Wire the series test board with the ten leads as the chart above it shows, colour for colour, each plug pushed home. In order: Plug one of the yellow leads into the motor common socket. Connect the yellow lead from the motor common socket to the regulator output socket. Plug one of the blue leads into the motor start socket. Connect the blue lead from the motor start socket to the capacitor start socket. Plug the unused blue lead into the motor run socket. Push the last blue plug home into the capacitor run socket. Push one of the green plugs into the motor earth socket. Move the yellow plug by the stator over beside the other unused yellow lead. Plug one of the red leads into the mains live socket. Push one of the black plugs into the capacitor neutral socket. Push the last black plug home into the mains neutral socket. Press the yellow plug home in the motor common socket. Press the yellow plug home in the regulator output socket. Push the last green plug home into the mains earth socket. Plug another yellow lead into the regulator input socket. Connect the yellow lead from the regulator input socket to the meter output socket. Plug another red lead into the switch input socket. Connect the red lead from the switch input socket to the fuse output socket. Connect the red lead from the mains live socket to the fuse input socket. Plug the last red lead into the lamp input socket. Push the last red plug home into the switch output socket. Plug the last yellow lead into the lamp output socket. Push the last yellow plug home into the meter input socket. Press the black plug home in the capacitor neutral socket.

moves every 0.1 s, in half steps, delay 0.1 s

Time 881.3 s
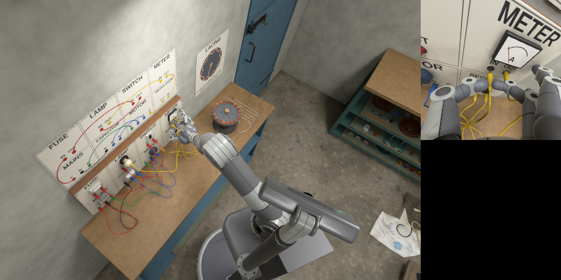C558 R475825469437541566556466575005t500483659i530594676m500512661r470594676e527713369

R500498500518488523500t500514491m500478485e493536542
R500498500518488523500t500515490m500476483
R500500500518488523500t500517489m500474482
R500498500518488523500
R500498500515490522500
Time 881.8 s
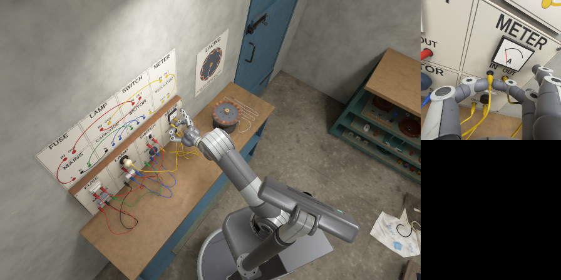C558 R475824469424516563556465576005t500484659i530595676m500511661r470595676e526722381

R498498501510494513500
R498498501504496505500t500516490i500499500m500476484r500499500
Rt500514492m500479487
Rt500515491m500477485
Rt500517490m500475483
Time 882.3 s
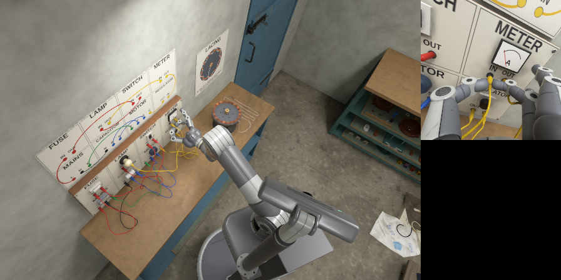C558 R475823469421507561555466576005t500484659i530593676m500511661r470594676e527728388

Rt500517489i500501500m500474482
R496500501r500501500
R490500506497502497500
R485498510496502495500
R483498511496502495500
R483498511496504495500e488494479
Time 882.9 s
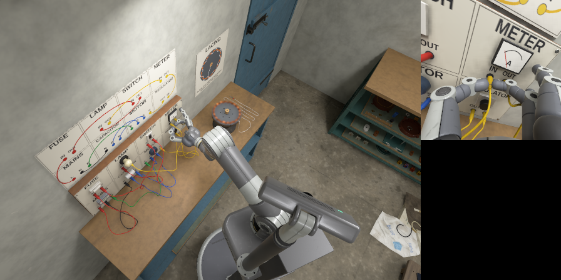C558 R473823470422510561555466576005t500484659i530595676m500512661r470595676e526727387

R478498515495504493500e485496478
R478498515
R482500514
hold
hold
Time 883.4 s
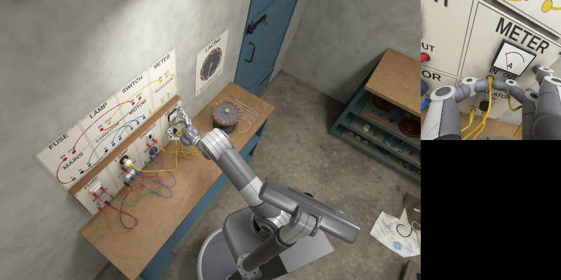C558 R472823471424514563556466576005t500484659i530595676m500512661r470595676e525726383

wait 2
R488500509
R492500507t500512492i500506497m500480487r500506497
R495500504t500502497i500513493m500495495r500519489
R499502503t500494500i500526484m500508499r500522487
R502502499t500492501i500522485m500511500r500516489
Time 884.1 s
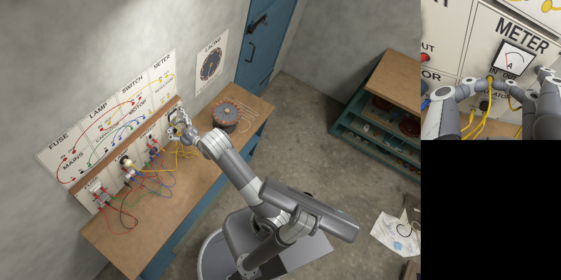C558 R472823471423514563556466576005t500483658i530601673m500512660r470602673e525725383

R505500496499500498500t500492501i500515488m500512501r500513490
R512496491t500495500m500505501r500509493
R518494486t500499499i500503497m500501500
R530490478i500503497r500502498
R540486471i500503497
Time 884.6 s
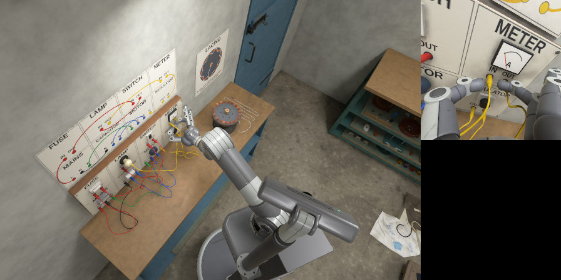C558 R474823469424515563556466576024t500476658i530619662m500522660r470624657e526724383

R552486462i500503497e519476495
R559486458i500503497e521476494
R564490455496500500500e528472495
R569490458493502498500i500505496e532466494
R565484464486502497500e536456482
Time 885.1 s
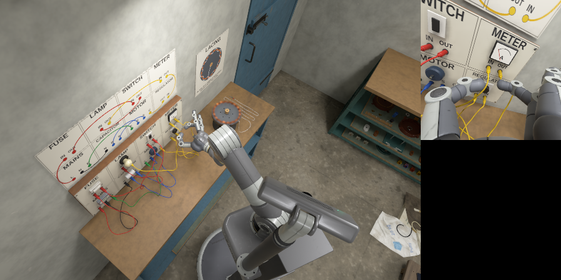C558 R489819459424516563556466576023t500476657i530616665m500522660r470624657e532716381

R561482474477504496500i500506495e541446467
R557482482471504492500i500505496e546440454
R554486483468504491500i500504496
R551498478466506490500i500503497
R552512473465506488500
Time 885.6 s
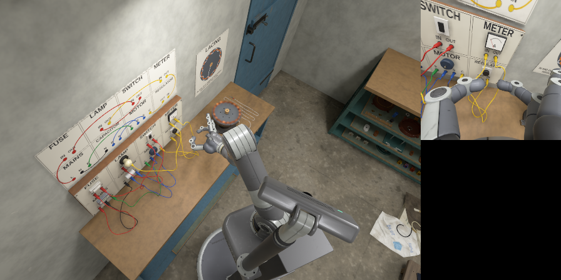C558 R506815451427533560557480580023t500476657i530622659m500522660r470624657e544702372

R549520472466502490500
R544522474470502490500
R531518481477502492500
R516510487485500495500
R509504494
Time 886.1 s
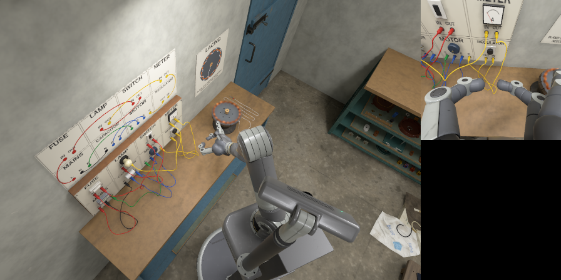C558 R518820444433555550559498581023t500476657i530624657m500522660r470624657e554694366

R504502499
hold
hold
hold
R490500491497500499500
R479500478495500498500t500502499i500499501m500495498r500498502e495492476
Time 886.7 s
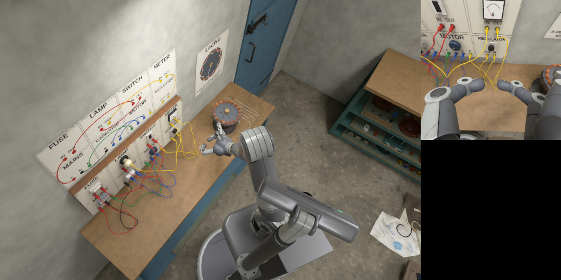C558 R519821443434557548559500581023t500476657i530624657m500522660r470624657e555694366

R459500462491500495500t500502501i500501500m500498500r500501500
R443500447491498493500t500503499i500498502m500495498r500498502
R432498436488498492500t500499501i500500499m500500501r500501500
R428498432486500491500t500500501m500501501
R427498428485500489500i500504497
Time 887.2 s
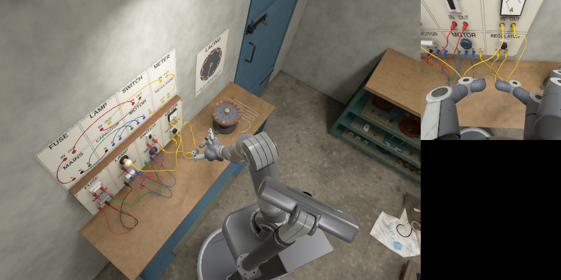C558 R507821432436564543559504581017t500478657i530622659m500518659r470624658e557690356

R425500429485498489500i500503497e507488458
R427502430484498493500i500504496e498494468
R430508431486500497500i500502499e491500478
R438516430487500501500e479506485
R443524430488498507500e464510490
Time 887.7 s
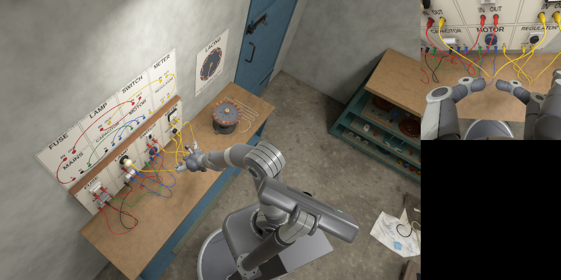C558 R487822411442574533559511580019t500478658i530625657m500520660r470624658e558687346

R447532431487500511500e451518491
R451538431489500515500t500500499
R453538430491500516500
R453538430491502514500
R453538430491502514500
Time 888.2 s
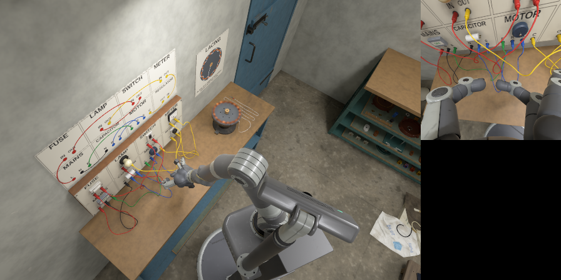C558 R472831391434571525557525578019t500478658i530624658m500520660r470624658e544692342

R452538433489500517500e436538484
R455540440490502519500
R455544447491504521500
R456548459492506524500
R459550473492510529500
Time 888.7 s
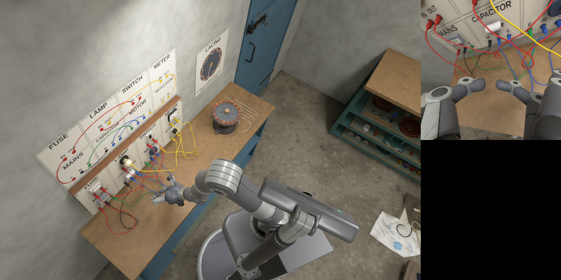C558 R459842373424562521554542573019t500478658i530624658m500520660r470624658e526704339

R462550485495512530500e421594533
R465548492497512531500e430596557
R465538505501514530500e446592566
R463528516504514526500e462584562
R465518525507514523500e474572553
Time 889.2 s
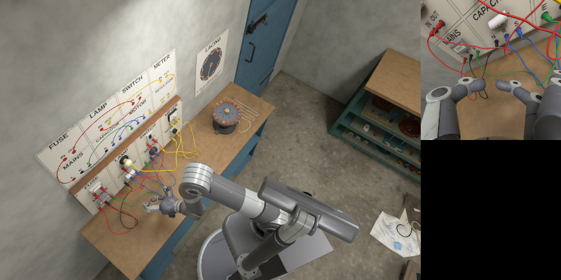C558 R448855370413541528549558565019t500478658i530624658m500520660r470624658e507728348

R469512529510514520500e479562538
R471508531510514515500e481550518
R474506527508512514500e483542507
R476504522506510510500
R480504521506508509500
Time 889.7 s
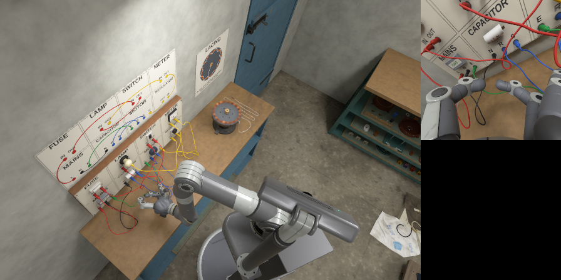C558 R439858377412523542546562564019t500478658i530624658m500520660r470624658e501743357

R486502514504504505500
R492502507503502503500
R497500503
hold
hold
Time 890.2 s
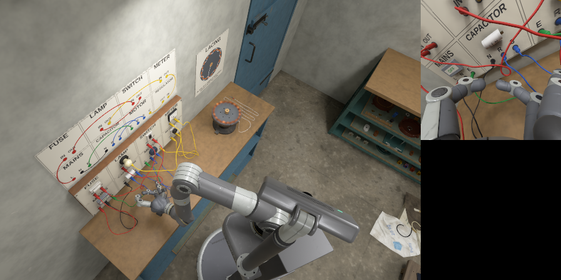C558 R435859381413518546546561564019t500478658i530624658m500520660r470624658e499748357

hold
R493502505501502502500
R485504512
R479506517501504504500
R474506521503504503500
R472506522503504503500
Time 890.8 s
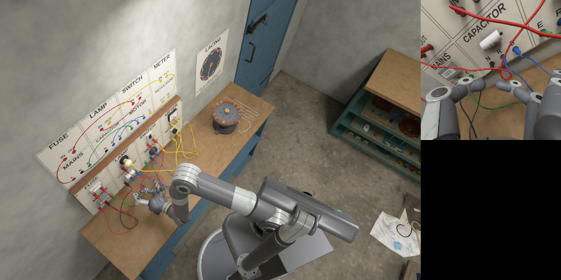C558 R432860384414515548546562563019t500478658i530624658m500520660r470624658e499750358

R474504521
R475502518e497508499
R477500518e499502496
R477500518e499502498
R477502518
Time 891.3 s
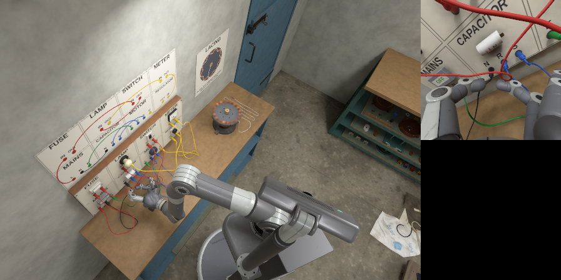C558 R424860389414514550547562564019t500478658i530624658m500520660r470624658e498753358

R481502516
R482502515
R484502513
R485504512
R489502511
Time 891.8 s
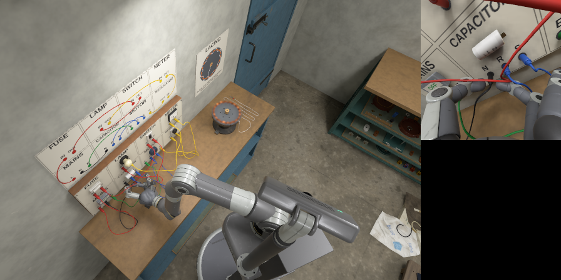C558 R419861393414514550547562563019t500478658i530624658m500520660r470624658e498755359

R492502507
hold
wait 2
Rt500505500m500495500
hold
Rm500495500
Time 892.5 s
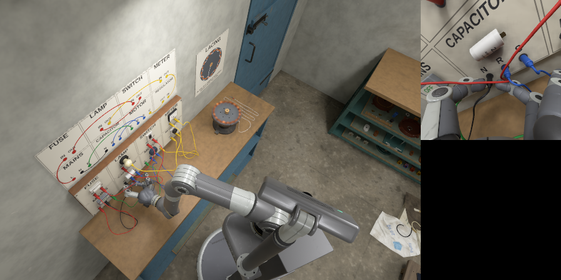C558 R417862394414514550547562563015t500480658i530624658m500518660r470624658e498755359

Rt500504500m500495500
Rt500498500m500495500
Rm500495500
Rm500495500
Rt500501500m500499499
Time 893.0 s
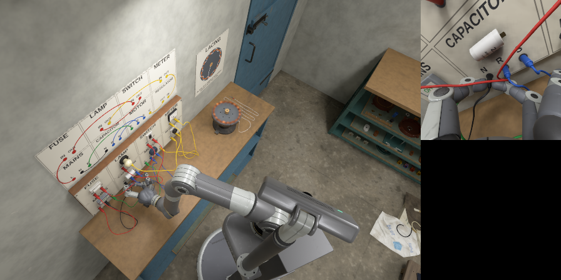C558 R417862394414514550547562563007t500481658i530624658m500511661r470624658e498755359

Rt500504499i500499500m500495497r500499500
Rt500505499i500498502r500498502
Ri500497503m500495497r500497502
Rt500505498i500498502m500494497r500498502
Ri500496503m500493496r500497502
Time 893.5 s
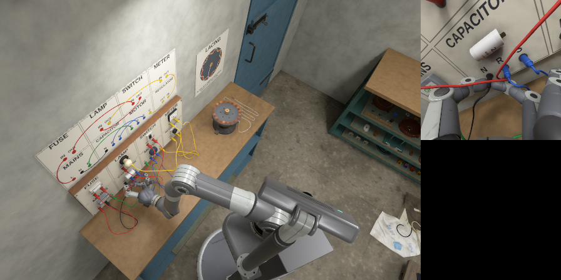C558 R417862394414514550547562564006t500482658i530620661m500511660r470618663e498755359

Ri500496503m500492496r500498501
Rt500506497i500496503m500491495r500498501
Ri500499501m500490495r500499500
R498500501t500507496i500499500m500489494r500501499
R495500504
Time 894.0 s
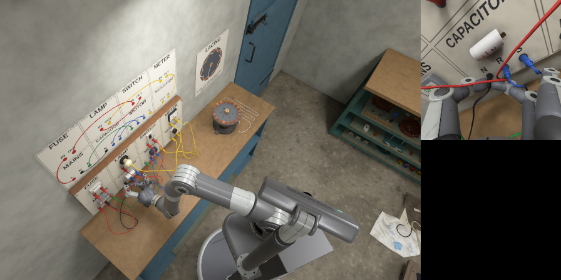C558 R417862394414514550547562564005t500482658i530612668m500511660r470608670e498755359

R491500506501500502500t500508496i500499500m500488493r500503498
R487498510501502502500m500487493r500504497
R485498512501502502500t500509496i500505497
R487498510m500485492r500505496
Rt500509496i500506496r500506496
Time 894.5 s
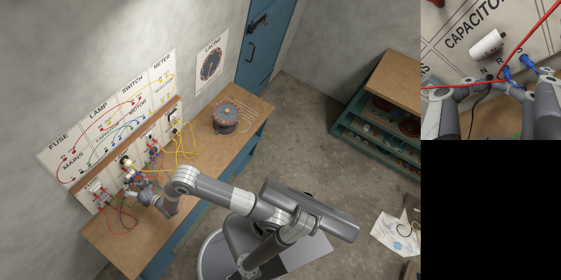C558 R417862395415513550547562563006t500482658i530607671m500511660r470607671e497756359

Rt500510495i500505496m500484491
Rm500483491r500506496
Rt500511495m500483490
hold
Rt500512494i500504497m500481489
Ri500505496
R493500505t500508496i500509494m500487492r500503498
R497500503t500501499i500508494m500499498r500505496
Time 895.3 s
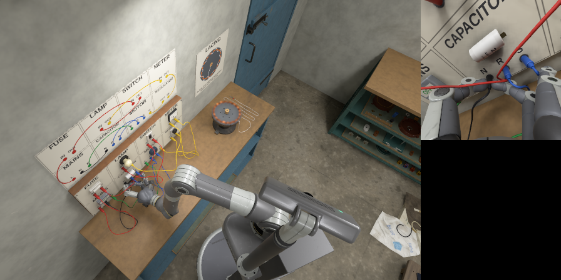C558 R417862395414513550546562563006t500482657i530609670m500511660r470613667e497757359

R498500501t500496500i500515488m500508500r500505496
R500500500t500495500i500511491m500509500r500505496
R502500499t500494501m500510501r500505496
Rt500497501i500504496m500507501r500505496
R504500499i500502498m500505501r500505496
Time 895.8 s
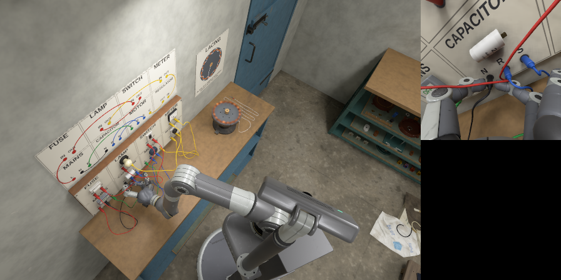C558 R416862395415513550546562563017t500478657i530623659m500519660r470618663e497756359

R506500498r500505495
R510498494i500503497r500504496
R517498489t500501500r500505496e499496492
R522496485t500503499i500502498m500497499r500504497
R523496482t500506498i500499501m500492497r500500499
